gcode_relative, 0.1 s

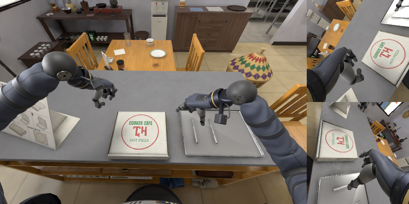R 428 -143 187, 0 0 -100, 53 85 0, 72, tips 15 -12 123, 15 106 123, 6 44 74, -10 40 66, -21 39 59. L 445 206 242, -17 8 -98, -88 44 18, 14, tips 18 -26 106, 17 -68 107, 6 -43 75, -10 -40 66, -22 -39 60. Base. Camera 127 2 640, 64 2 -77, 4 -100 0

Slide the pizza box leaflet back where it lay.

T1 G91 G1 X0.0 Y0.0 Z0.0 A0.0 B0.0 C0.0 S71.8
T2 G91 G1 X4.2 Y23.6 Z3.3 A0.1 B0.4 C1.4 S14.3
